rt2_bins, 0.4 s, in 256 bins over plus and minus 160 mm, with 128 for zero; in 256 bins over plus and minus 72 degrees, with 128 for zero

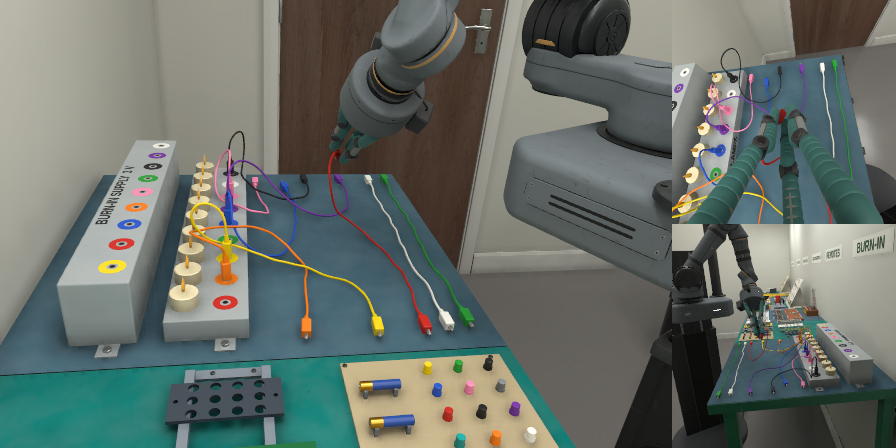R 449 182 140, 70 -20 -69, 7 -94 34, 14. Base. Camera -219 686 415, 72 -54 -44, -57 -82 6

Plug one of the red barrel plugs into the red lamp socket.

0 76 189 130 170 141 97 255 128 128 128
